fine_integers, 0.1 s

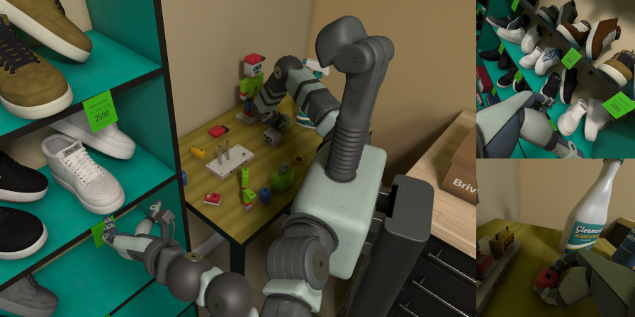R 399 -616 26, 41 -39 -82, -69 -72 0, 26, tips 13 19 104, 20 58 106, 5 58 105, -8 34 50. L 376 303 436, 55 -82 -12, -77 -56 30, 81, tips 13 10 103, 18 -89 104, 3 -89 105, -11 -90 102. Base. Camera 8 647 986, 31 -68 -66, -91 -42 1
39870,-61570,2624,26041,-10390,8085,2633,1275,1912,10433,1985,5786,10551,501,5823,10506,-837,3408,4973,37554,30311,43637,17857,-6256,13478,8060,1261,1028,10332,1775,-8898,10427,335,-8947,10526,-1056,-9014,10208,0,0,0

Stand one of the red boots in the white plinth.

39959,-61363,4953,26071,-10342,8092,1171,1463,3626,10025,1887,4907,10326,495,5055,10200,-837,3458,4818,37538,30311,43641,17850,-6261,13490,8060,1259,1026,10333,1776,-8897,10428,335,-8946,10527,-1057,-9014,10208,7,-2,-1
